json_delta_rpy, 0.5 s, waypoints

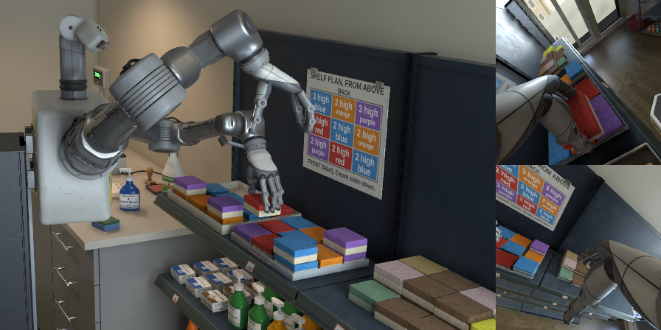R 465 -314 417, 0 0 -100, 100 0 0, 104, tips 9 -10 133, 25 112 135, 7 113 135, -11 113 131. L 566 90 114, -1 0 -100, -19 98 1, 95, tips 10 3 134, 25 -110 135, 6 -107 136, -11 -108 132. Base. Camera -85 -1800 733, 30 92 -25, 95 -30 3

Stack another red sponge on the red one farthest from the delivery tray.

{"right": {"position": {"x": 0.1, "y": -0.1, "z": 0.0}, "rotation": {"roll": 0.1, "pitch": -0.1, "yaw": 0.0}}, "left": {"position": {"x": -12.2, "y": -106.7, "z": -15.4}, "rotation": {"roll": -0.3, "pitch": -0.4, "yaw": 0.5}, "grip": 0.88, "thumb": {"thumb_x": -1.8, "thumb_y": -1.5, "thumb_z": -0.2}, "index": {"index_x": -0.3, "index_y": 2.4, "index_z": 0.7}, "middle": {"middle_x": 0.0, "middle_y": 1.1, "middle_z": -0.5}, "ring": {"ring_x": 0.0, "ring_y": 0.5, "ring_z": 0.4}}}
